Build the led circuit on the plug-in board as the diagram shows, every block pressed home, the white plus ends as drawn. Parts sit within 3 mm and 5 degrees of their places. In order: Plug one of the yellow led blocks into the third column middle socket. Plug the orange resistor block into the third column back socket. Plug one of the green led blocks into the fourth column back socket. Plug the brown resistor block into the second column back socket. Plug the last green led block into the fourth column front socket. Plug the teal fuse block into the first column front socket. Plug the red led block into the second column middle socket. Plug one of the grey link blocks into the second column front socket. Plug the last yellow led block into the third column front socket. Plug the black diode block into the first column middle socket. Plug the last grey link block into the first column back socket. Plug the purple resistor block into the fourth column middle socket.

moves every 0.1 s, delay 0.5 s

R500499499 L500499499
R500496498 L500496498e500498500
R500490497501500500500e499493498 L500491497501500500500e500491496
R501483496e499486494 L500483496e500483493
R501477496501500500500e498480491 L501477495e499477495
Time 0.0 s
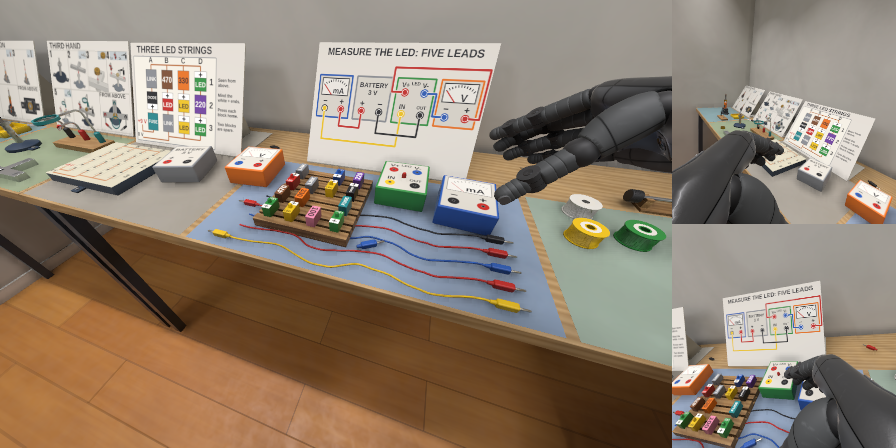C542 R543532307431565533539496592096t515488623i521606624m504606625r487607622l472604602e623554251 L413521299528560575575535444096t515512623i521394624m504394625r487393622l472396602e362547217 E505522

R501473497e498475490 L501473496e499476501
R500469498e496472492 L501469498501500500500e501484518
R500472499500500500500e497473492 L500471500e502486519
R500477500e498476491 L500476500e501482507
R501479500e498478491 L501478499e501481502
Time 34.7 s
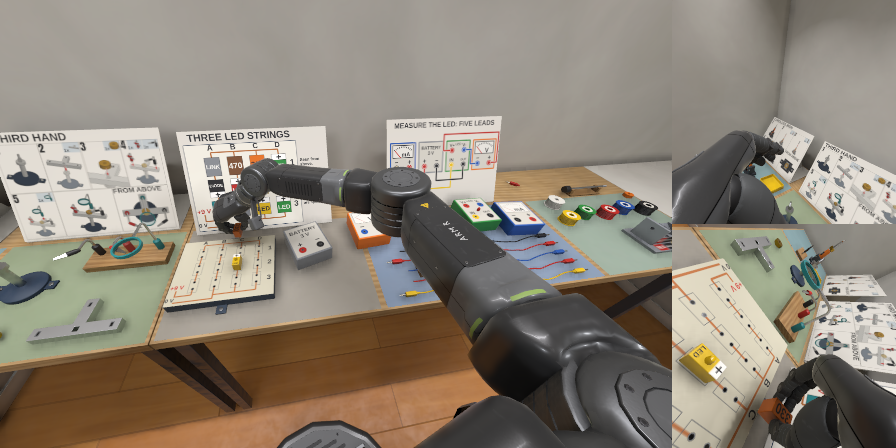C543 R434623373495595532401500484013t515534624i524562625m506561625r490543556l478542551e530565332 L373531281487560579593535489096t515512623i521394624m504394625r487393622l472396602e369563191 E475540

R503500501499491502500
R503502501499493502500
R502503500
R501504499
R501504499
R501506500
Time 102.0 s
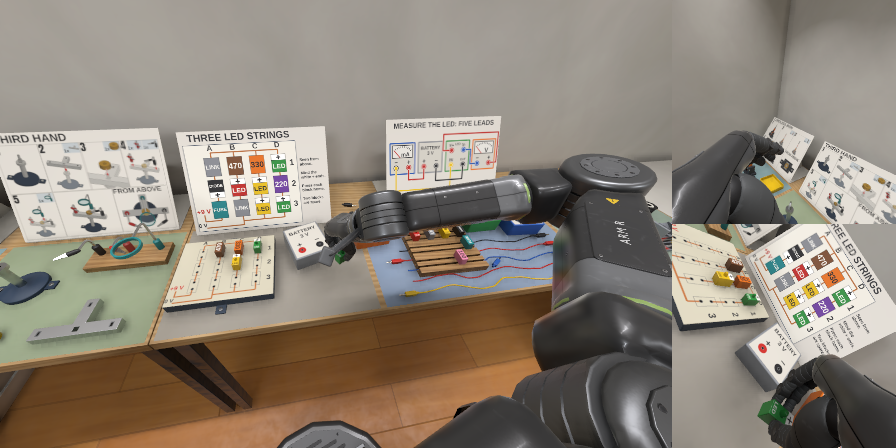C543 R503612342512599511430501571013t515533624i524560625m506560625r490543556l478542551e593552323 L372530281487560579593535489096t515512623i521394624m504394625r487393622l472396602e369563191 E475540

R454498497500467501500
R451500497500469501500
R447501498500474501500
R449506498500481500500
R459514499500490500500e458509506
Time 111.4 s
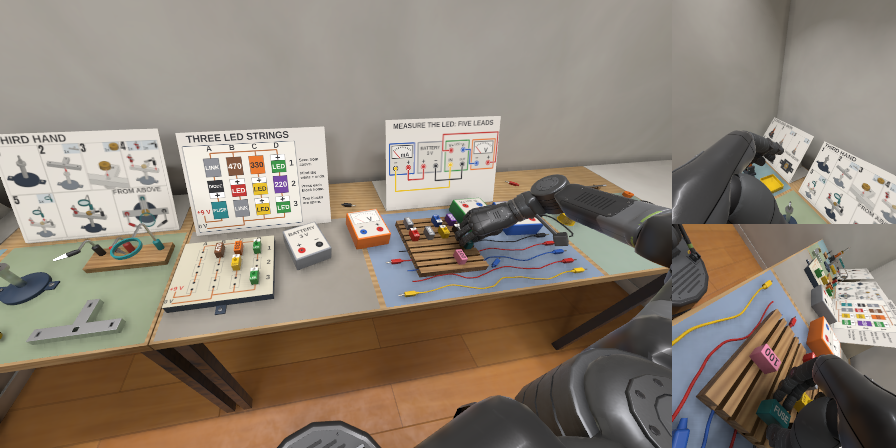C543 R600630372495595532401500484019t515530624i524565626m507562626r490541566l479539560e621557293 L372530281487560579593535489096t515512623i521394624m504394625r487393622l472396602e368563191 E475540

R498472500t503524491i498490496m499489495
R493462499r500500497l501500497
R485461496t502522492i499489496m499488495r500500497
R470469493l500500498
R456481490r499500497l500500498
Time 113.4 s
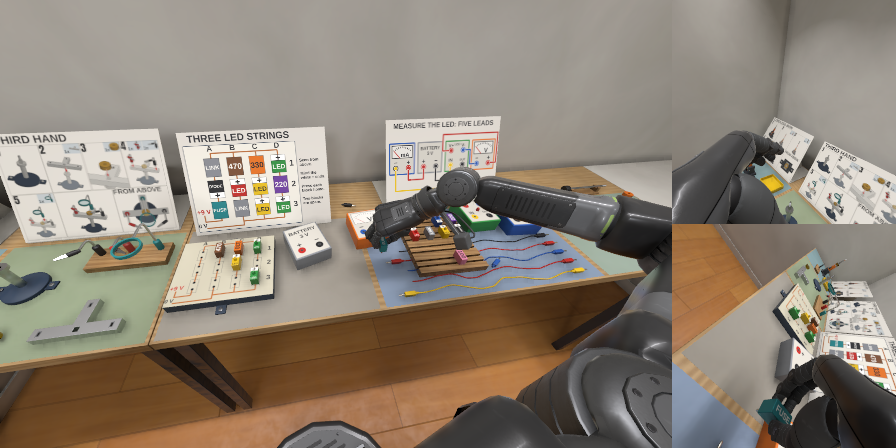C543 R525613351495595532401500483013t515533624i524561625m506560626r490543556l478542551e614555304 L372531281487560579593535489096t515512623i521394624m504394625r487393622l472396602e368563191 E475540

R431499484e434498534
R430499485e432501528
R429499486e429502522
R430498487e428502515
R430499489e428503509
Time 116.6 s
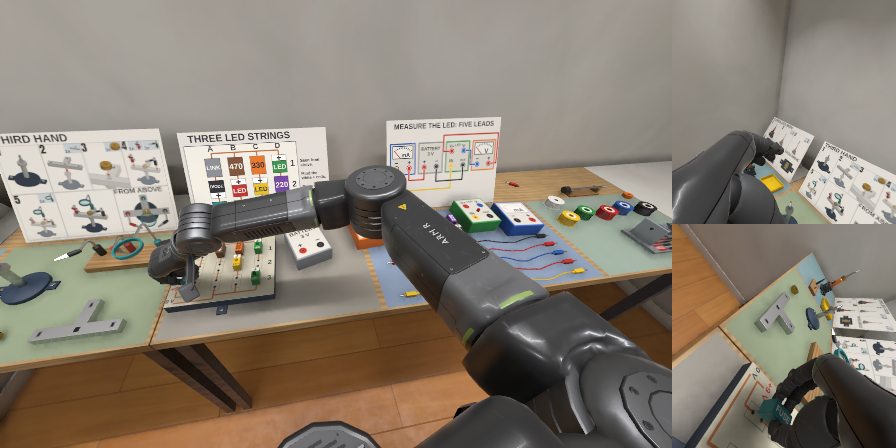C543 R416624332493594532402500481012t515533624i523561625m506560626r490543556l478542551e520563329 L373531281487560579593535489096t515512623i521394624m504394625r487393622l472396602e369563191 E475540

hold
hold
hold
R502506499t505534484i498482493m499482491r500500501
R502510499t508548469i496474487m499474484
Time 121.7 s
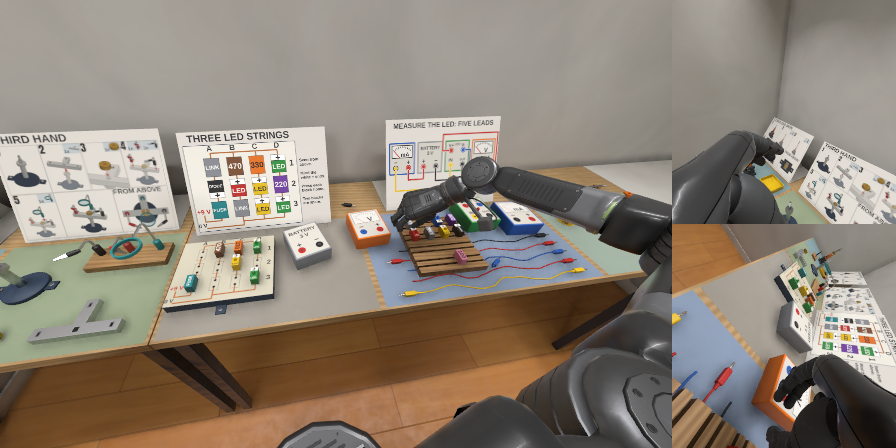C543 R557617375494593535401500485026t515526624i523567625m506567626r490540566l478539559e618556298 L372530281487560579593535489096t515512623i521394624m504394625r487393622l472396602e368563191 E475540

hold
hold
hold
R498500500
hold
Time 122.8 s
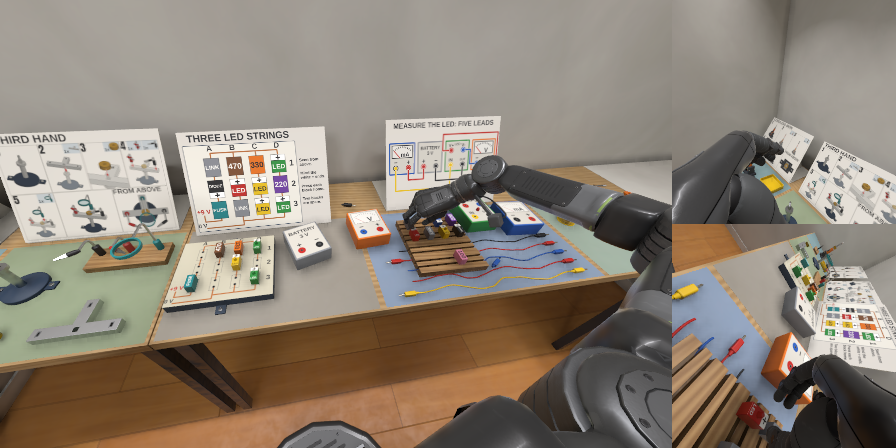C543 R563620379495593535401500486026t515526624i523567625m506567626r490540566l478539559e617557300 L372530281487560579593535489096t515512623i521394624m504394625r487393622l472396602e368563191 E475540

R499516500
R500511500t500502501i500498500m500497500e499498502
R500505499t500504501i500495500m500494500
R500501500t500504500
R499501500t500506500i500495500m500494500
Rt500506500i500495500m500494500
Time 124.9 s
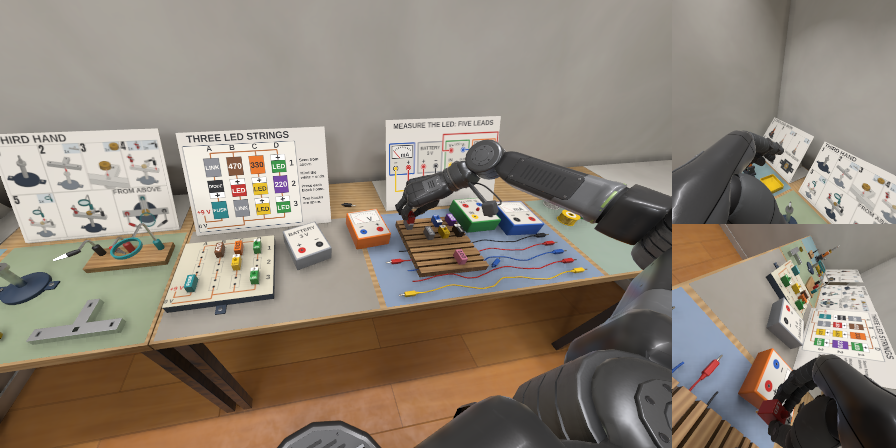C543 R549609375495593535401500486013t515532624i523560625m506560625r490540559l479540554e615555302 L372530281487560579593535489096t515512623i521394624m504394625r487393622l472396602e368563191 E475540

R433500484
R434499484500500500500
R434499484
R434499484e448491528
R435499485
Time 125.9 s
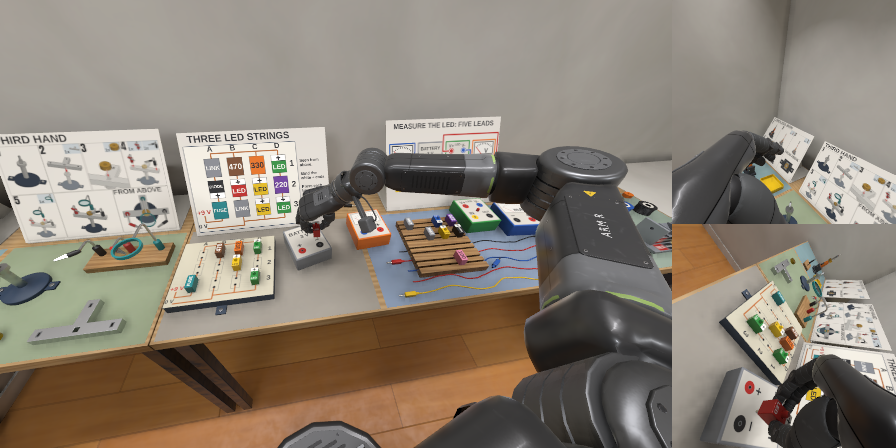C543 R483609360495594535401501485013t515532624i523560625m506560625r490542556l478542551e580549329 L372531281487560579593535489096t515512623i521394624m504394625r487393622l472396602e369563191 E475540

R438499485501500500500
R446503486
R455509488e454508494
R469520492e466512494
R480528496e476517495
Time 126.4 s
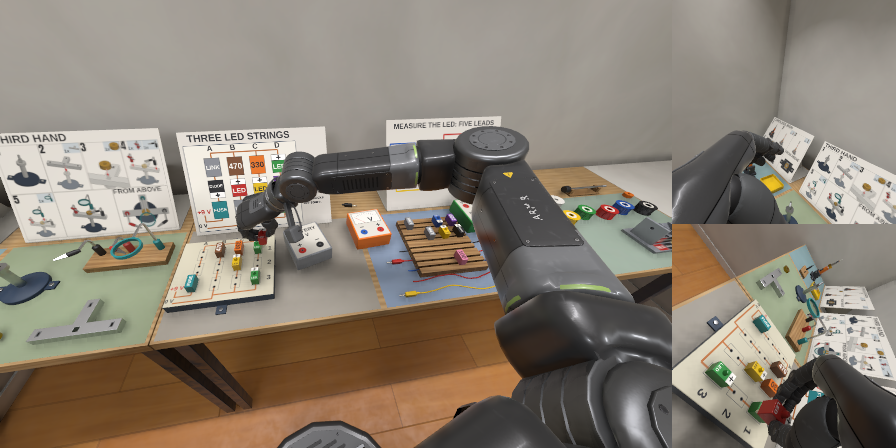C543 R450609352494594535401500484013t515532624i523560625m506560625r490542556l478542551e550548335 L372531281487560579593535489096t515512623i521394624m504394625r487393622l472396602e369563191 E475540

R491529498e486516496
R497525498
R501514499
R502506499
hold
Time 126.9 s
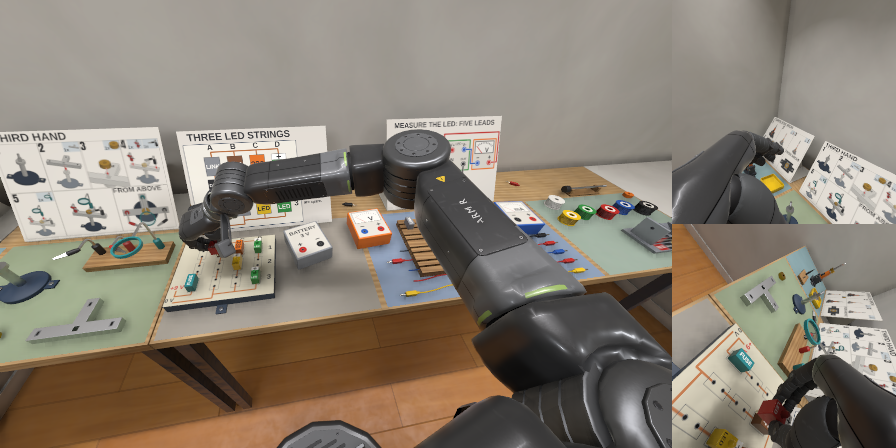C543 R428614347495594535401501484013t515532624i523560625m506560625r490542556l478542551e529552333 L373530281487560579593535489096t515512623i521394624m504394625r487393622l472396602e369562192 E475540

hold
hold
hold
hold
R502498499t501522492i499489496r500501500
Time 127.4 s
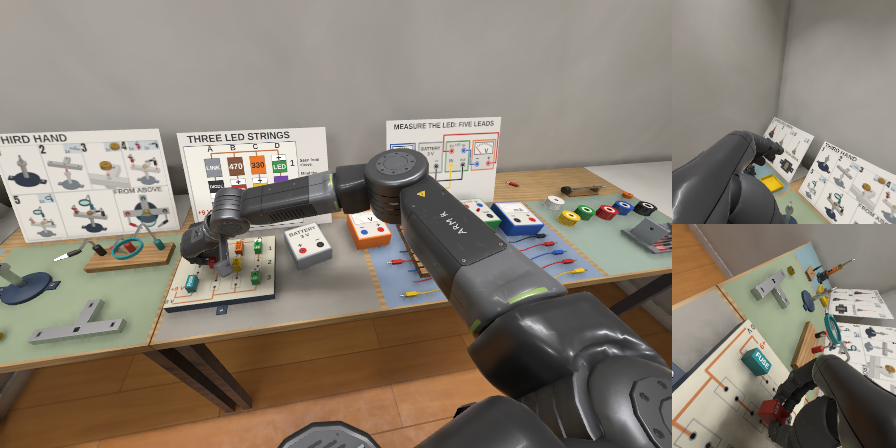C543 R426624346495593535401500484013t515532624i523560625m506560625r490542556l478542551e527557332 L373531281487560579593535489096t515512623i521394624m504394625r487393622l472396602e369563191 E475540

R503498499
hold
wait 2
R501500500499499502500
R502501501499498503500
R502504501499498502500
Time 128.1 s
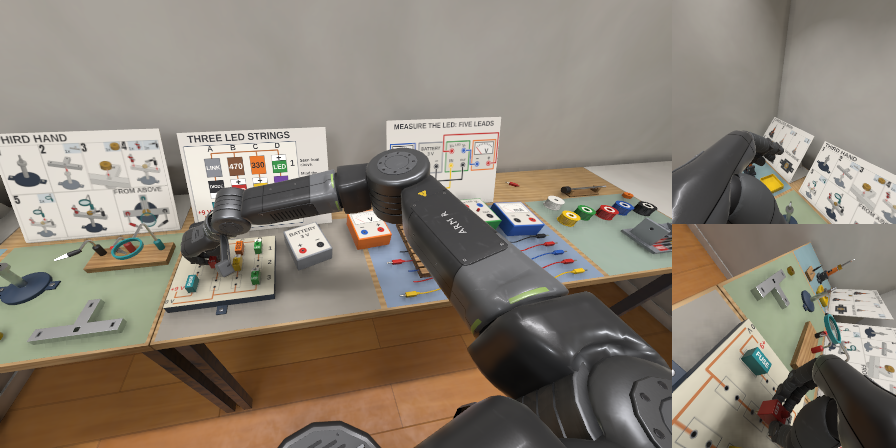C543 R426623346495593535401500484012t514532624i524560625m506560626r490543556l478542551e527557332 L373531281487560579593535489096t515512623i521394624m504394625r487393622l472396602e369563191 E475540

R502506500
R501509499
R501509499
R501506499
R502505500
hold
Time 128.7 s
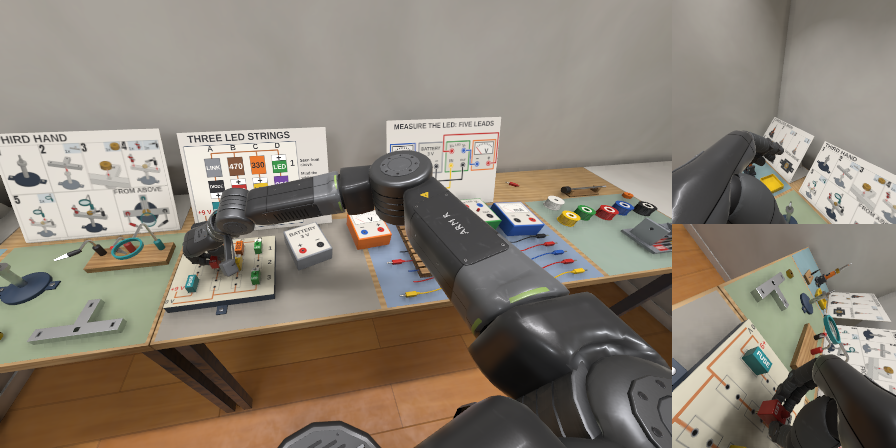C543 R426625347492594534402498482012t514532624i524560625m506560626r490543556l478542551e529559332 L373531281487560579593535489096t515512623i521394624m504394625r487393622l472396602e369563191 E475540

hold
R502509500t505534484i497483493m499481490l500500501
R503513500t509548471i495475488m498474484
R503516499t509549469i495474487m497473483
R504517499l501500500
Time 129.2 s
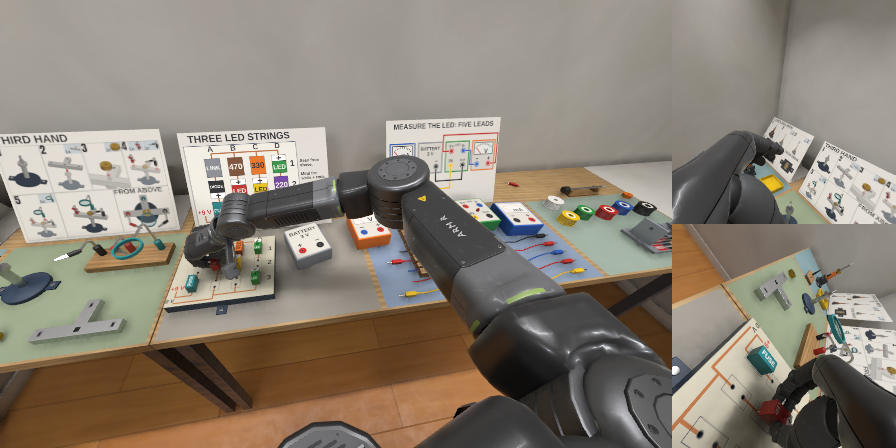C543 R426627347491594534402497482012t514532624i524560625m506560626r490543556l478542551e528560333 L373531281487560579593535489096t515512623i521394624m504394625r487393622l472396602e369563191 E475540

R504521499t509550467m497474484
R504523500t510549468
R504523500
hold
hold
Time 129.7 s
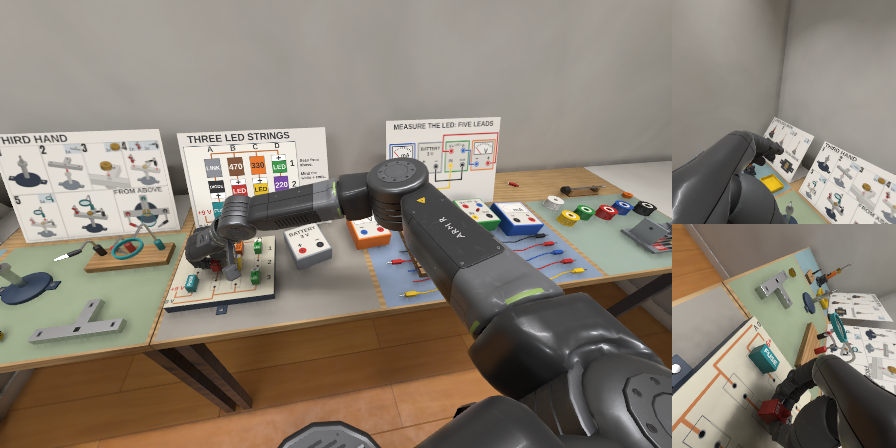C543 R425628347491593535402497482011t514533624i524559625m506559625r490543556l478542552e528561333 L373531282487560579593535489096t515512623i521394624m504394625r487393622l472396602e369563192 E475540

R503519500
hold
R503515500
R502508500
R501504500t504529488i498486495m499486494
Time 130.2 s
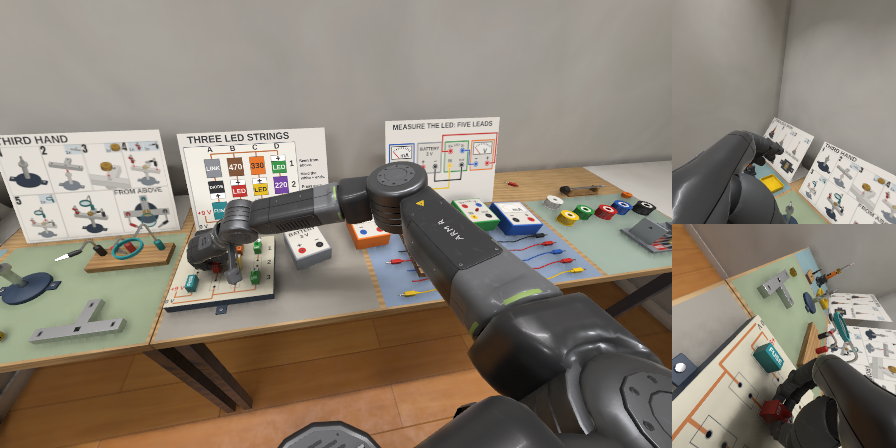C543 R425630347490593535402496482011t513533624i523559625m507559625r490543556l478542551e527563333 L372531282487560579593535489096t515512623i521394624m504394625r487393622l472396602e368563192 E475540

R501504500t499500500i500499500m500499500e497497500
R501503500t499499500i500501500m500501500
R502502500t499500500i500502500m500502500
R502492500t500500499i500502499m500502499
R502479500t501499499i500503500m500502500
R505466501t501495500i499506500m499506500r500499502l500498502
R511460502t502496501i500505501m499505501r501497504l500499503
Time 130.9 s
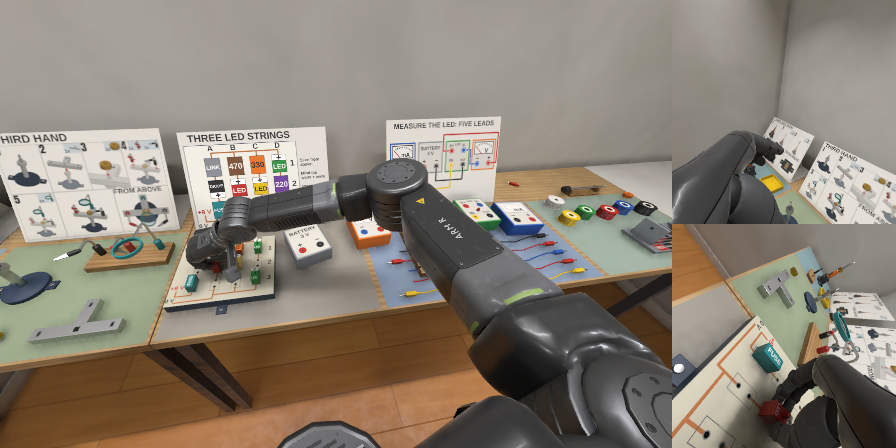C543 R426629346491594534402498482015t513530624i524560625m507560625r490543556l478542551e528561332 L373531281487560579593535489096t515512623i521394624m504394625r487393622l472396602e369563191 E475540

R523465504i500502500r500498506l501498506
R537475507t501500500r500499503e535483506
R551487511r500500502l500500503e548487505
R562495514t500501500r500500502l500500502e557493503
R568499515e564497499
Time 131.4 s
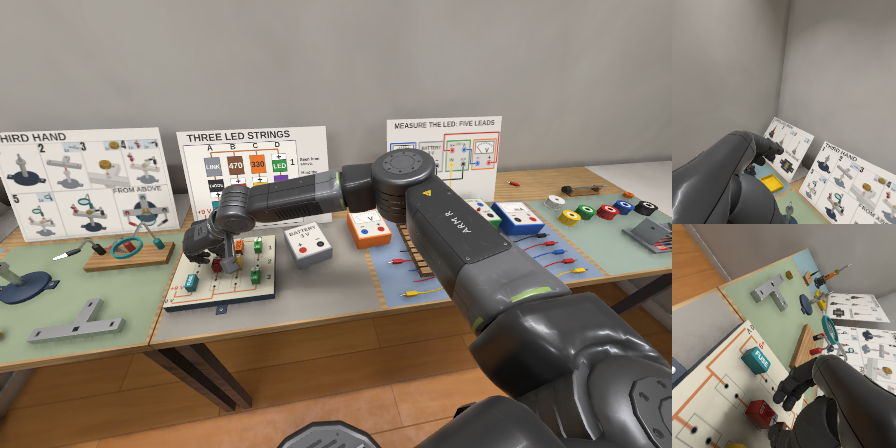C543 R428619347492594534402498482025t514526624i523566625m506566625r490541559l478540553e531555333 L373530281487560579593535489096t515512623i521394624m504394625r487393622l472396602e369563191 E475540

R571500515500501499500r500500502
R571499516r500500502l500500501
R571499515r500500502
R571500515
R570500515e557503476
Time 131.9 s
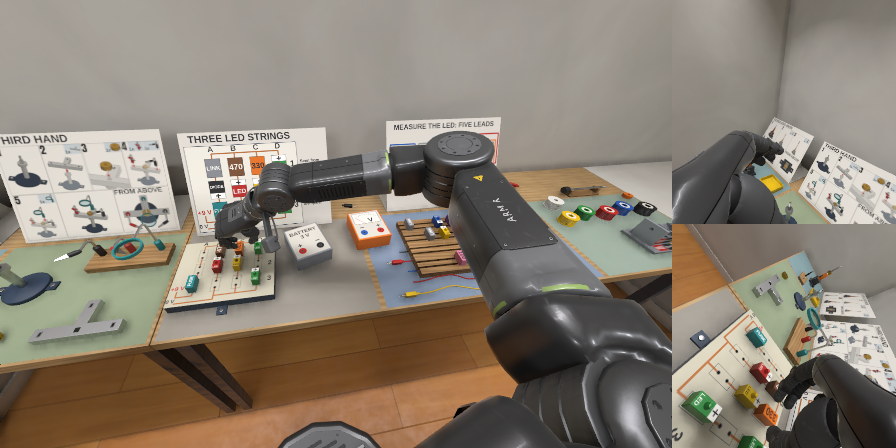C543 R452613352491594534402498482025t515526624i524566625m506567626r490540564l478539559e555550335 L373531281487560579593535489096t515512623i521394624m504394625r487393622l472396602e369563191 E475540

R570500516500501499500e552502473
R570499516e549504470
R570499516e544506469
R571500516e541506467
R570500516500501499500e535505468
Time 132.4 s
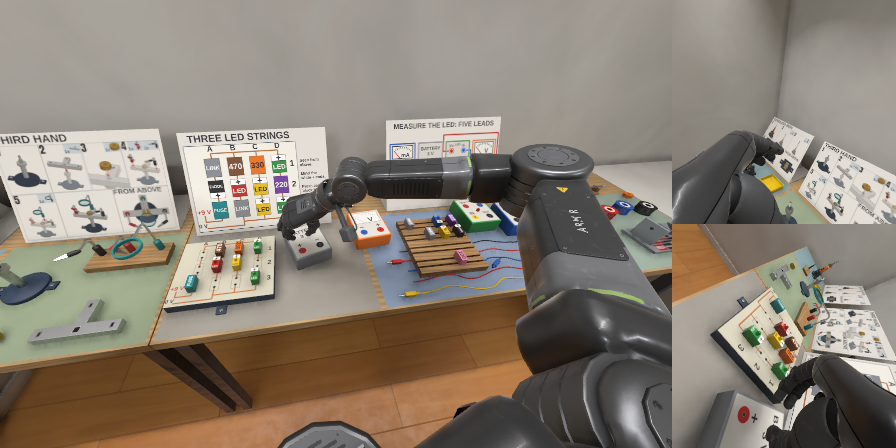C543 R487613360492593535402498483025t515527624i524566625m506567626r490540566l478539560e586552327 L372531281487560579593535489096t515512623i521394624m504394625r487393622l472396602e369563191 E475540

R570499516e530503469
R569500516
R569499515
R570500516
R568500516501501499500
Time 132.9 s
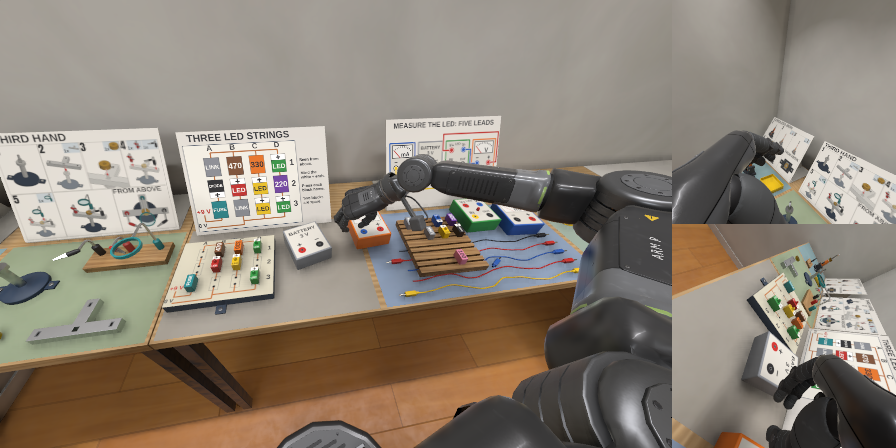C543 R522612368493593535401499484025t515527624i524566625m506567626r490540566l478539560e608554311 L372530281487560579593535489096t515512623i521394624m504394625r487393622l472396602e368563191 E475540

R564502515
R556506513
R541512510
R525519506
R512518503
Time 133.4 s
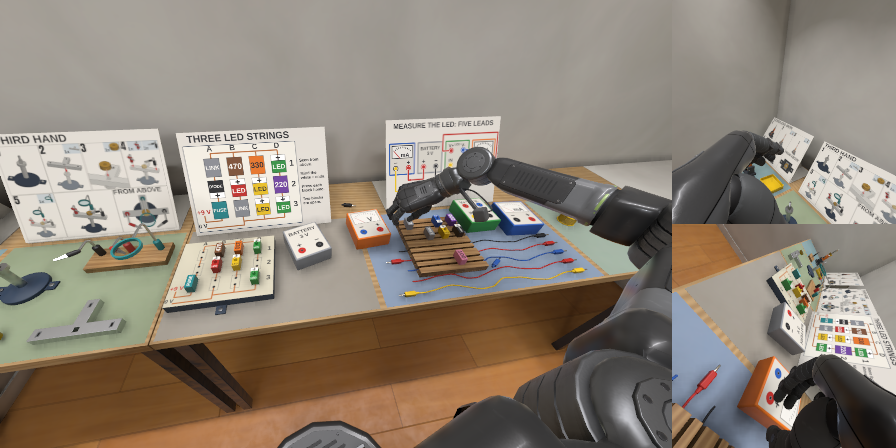C543 R556612376494593535401499485025t515527624i524566625m506567626r490540566l478539560e618556299 L372530281487560579593535489096t515512623i521394624m504394625r487393622l472396602e368563191 E475540

R504510501
hold
hold
hold
hold
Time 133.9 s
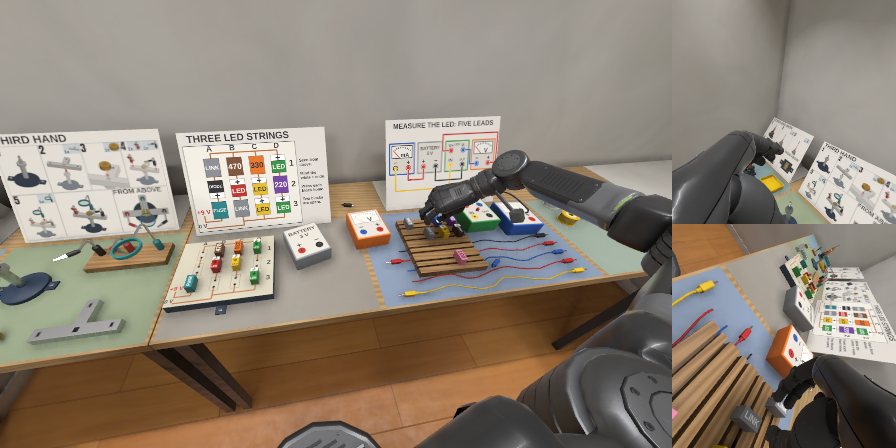C543 R575619380495593536401500485025t515527624i524566625m506567626r490540566l478539560e618557298 L372530281487560579593535489096t515512623i521394624m504394625r487393622l472396602e368563191 E475540

hold
R498500500
R497500501
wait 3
R500506500
R501513500
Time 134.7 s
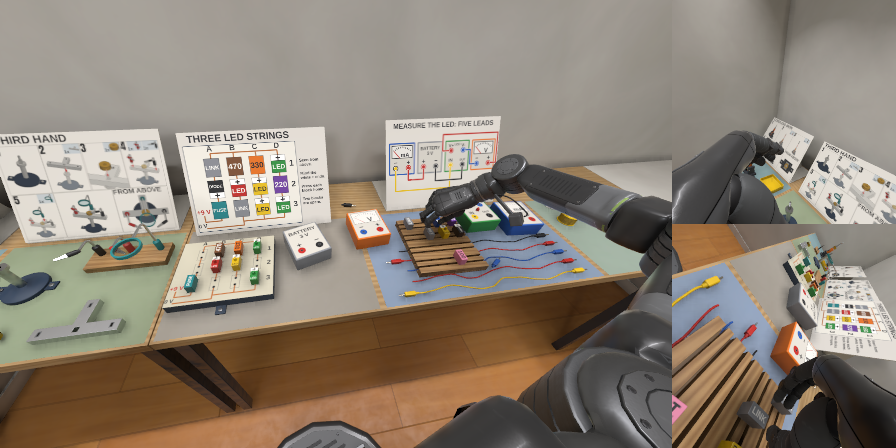C543 R575620380495593536401500486025t515527624i524566625m506567626r490540566l478539560e618557298 L372530281487560579593535489096t515512623i521394624m504394625r487393622l472396602e368563191 E475540

R501519500
R500519500
R499516500500499500500
R499511500t500503500i500499501m500497500
R499505500t500505500i500497501m500494500
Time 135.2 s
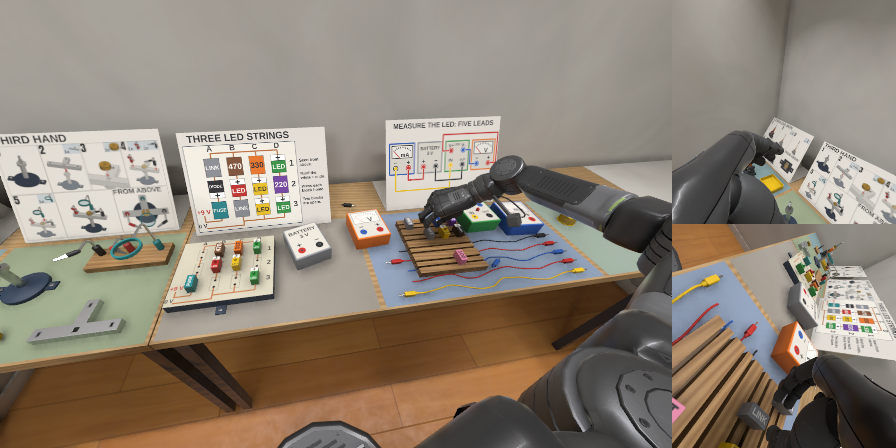C543 R574622381495593536401500485025t515527624i524566625m506567626r490540566l478539560e618557299 L372530281487560579593535489096t515512623i521394624m504394625r487393622l472396602e368563191 E475540

R500502500t500505500i500496500
R500500500t500504500i500494500m500494500
Rt500502500i500494500m500497500
Ri500499499m500499499
R500497500t501510497i499497498m500496497r500500499l501500499
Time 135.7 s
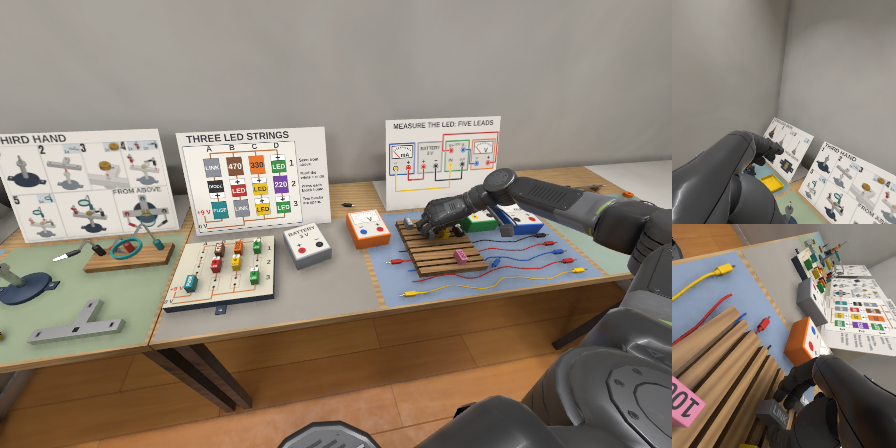C543 R574630381495593535401500485020t515529624i524565626m506564626r490540566l478539560e617558300 L372531281487560579593535489096t515512623i521394624m504394625r487393622l472396602e368563191 E475540

R500486500t502519493i499493497m500492496r500500497l501500497
R498473499t503524491i498490496m499489495
R494464495t502522492i498489497r500500497l501500497
R488462489r500500497
R477470480r500500497l500500498
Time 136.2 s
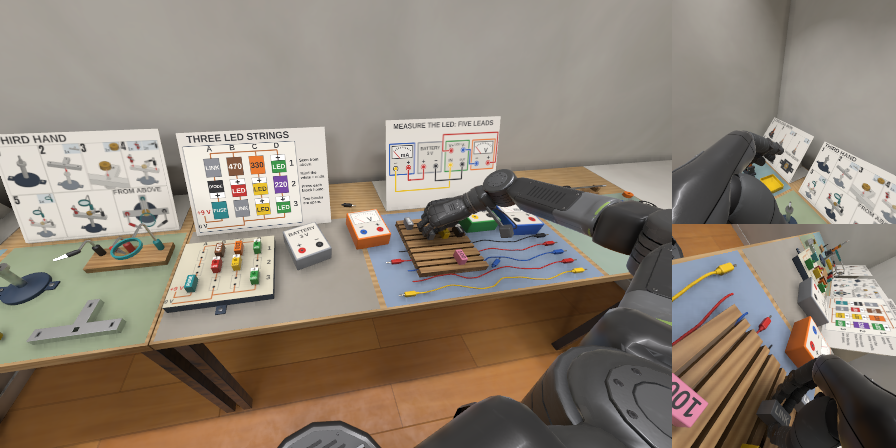C543 R575630381495593536401500485015t515531625i524561625m506561625r490540566l478539559e617558300 L372531281487560579593535489096t515512623i521394624m504394625r487393622l472396602e368563191 E475540

R466480472i499489496r500500497l500500498
R454491465
R446496461r500501497l500501498
R440499460
R438499463
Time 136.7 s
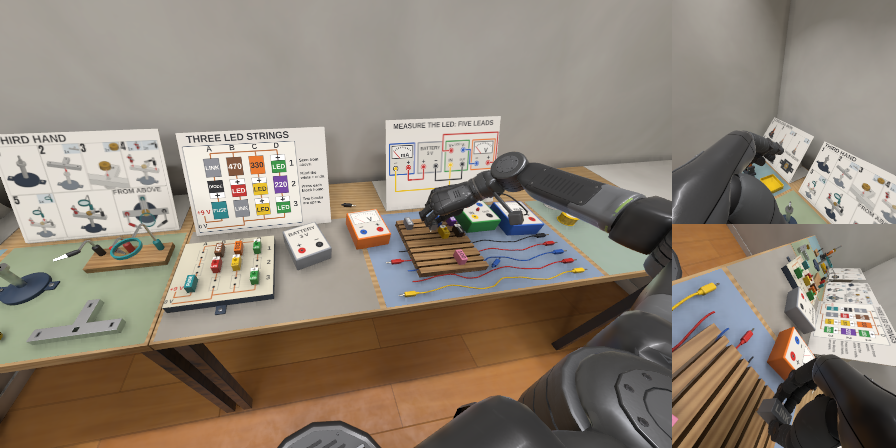C543 R570615377495593536401500485013t515533624i523561626m506560625r490540561l479539555e620556295 L372530281487560579593535489096t515512623i521394624m504394625r487393622l472396602e368563191 E475540

R437500467r499501499l500501499
R436500469e486501525
R435499472e479499533 Le500501501
R433499475r500501499l500501499e471496540
R432500478e462498545
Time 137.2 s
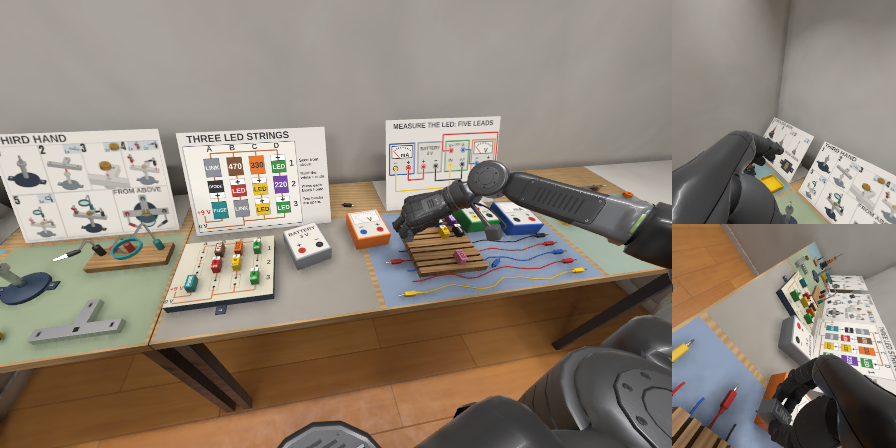C543 R544613359495593536401501485013t515533624i524560625m506560625r490541557l479540552e622556293 L372531281487560579593535489096t515512623i521394624m504394625r487393622l472396602e368563191 E475540

R432499480e455499546
R431499482e447499546
R431500485
R431499487
R430499489
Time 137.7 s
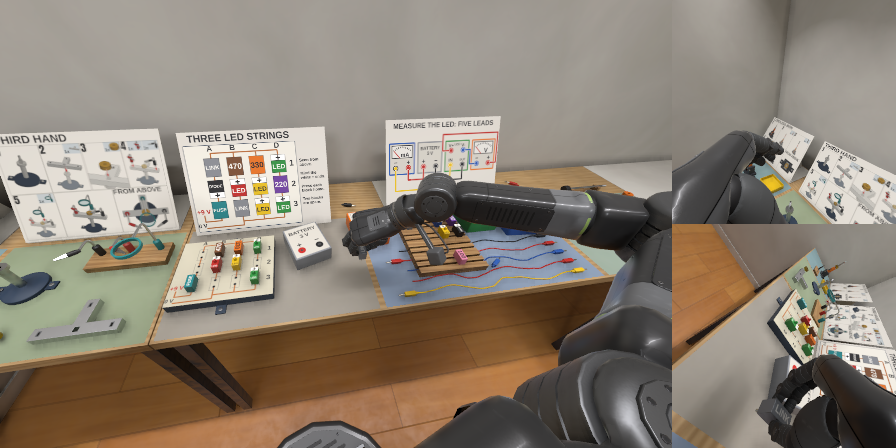C543 R512612345495593536401501484013t515533624i524560625m506560625r490542556l478542551e610555309 L372530281487560579593535489096t515512623i521394624m504394625r487393622l472396602e368563192 E475540

R430499490500499501500
R430499492e428502520
R430499494e427500513
R431499495
R433500496
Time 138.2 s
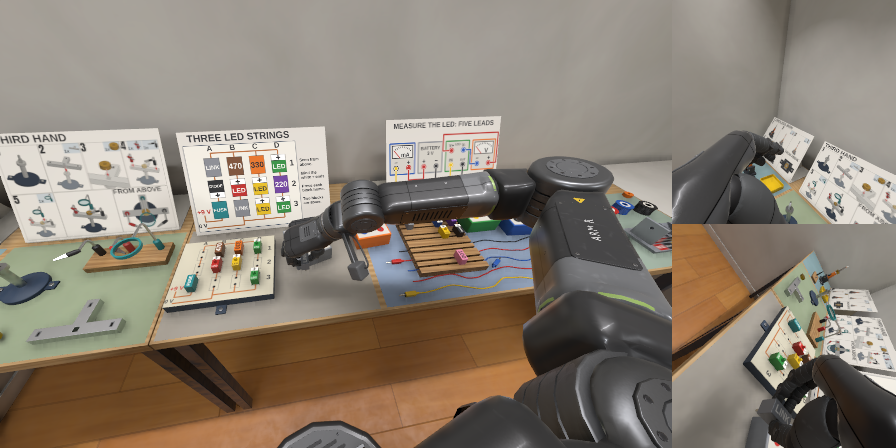C543 R478613338495593536401500485013t515533624i524560625m506560625r490542556l478542551e581556329 L372531281487560579593535489096t515512623i521394624m504394625r487393622l472396602e369563191 E475540

R440503497
R454510499
R469518500
R484523501
R494523500e490511497
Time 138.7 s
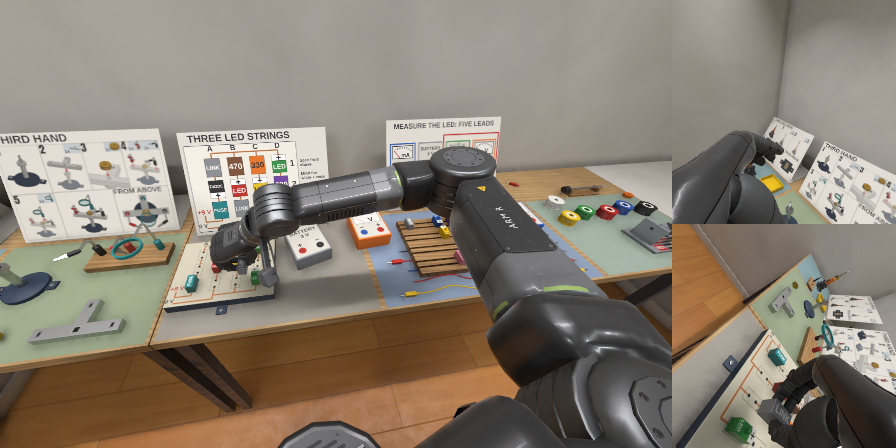C543 R443613334495593535401500484013t515533624i524560625m506560625r490542556l478542551e545557335 L372531281487560579593535489096t515512623i521394624m504394625r487393622l472396602e369563191 E475540

R500514500
R502505500500500500500
hold
hold
hold
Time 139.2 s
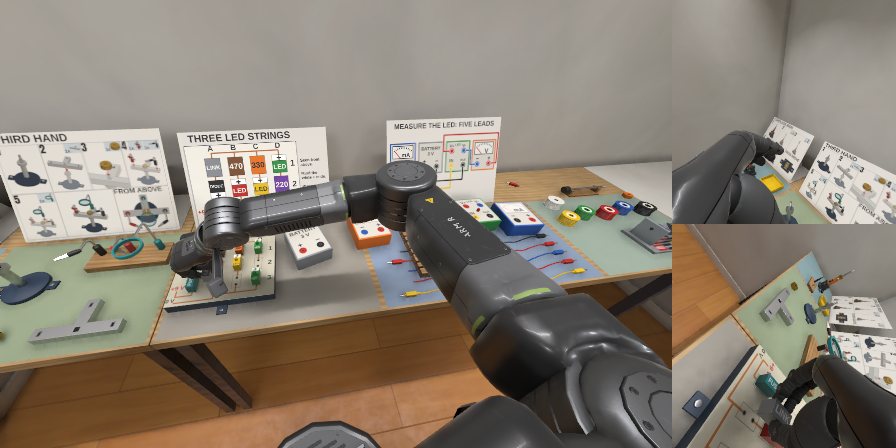C543 R427622334494593535401500484013t515533624i524560625m506560625r490542556l478542551e530563333 L373531281487560579593535489096t515512623i521394624m504394625r487393622l472396602e369563192 E475540

hold
Ri497489496m500490496r500501500
R503498500
hold
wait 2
R502500500500498501500
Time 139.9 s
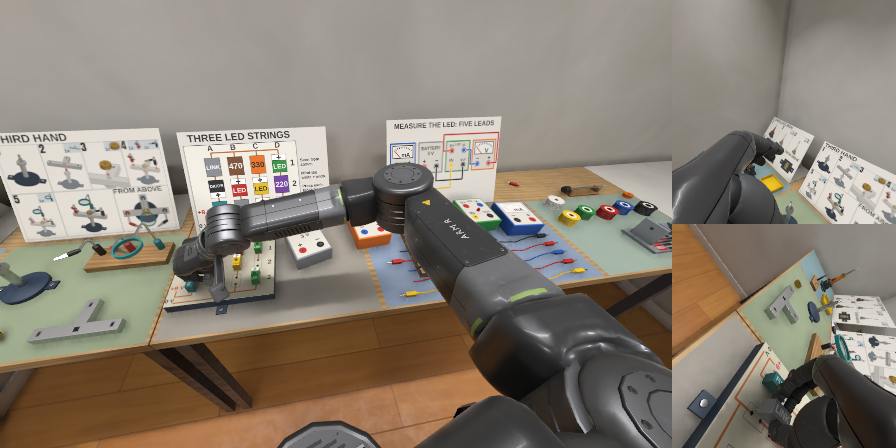C543 R428623334495593535401500484013t515533624i524560625m506560625r490542556l478542551e530563333 L373531281487560579593535489096t515512623i521394624m504394625r487393622l472396602e369563192 E475540

R503501501500496502500
R503504500
R502507500
R501509499
R501509499
R502506499
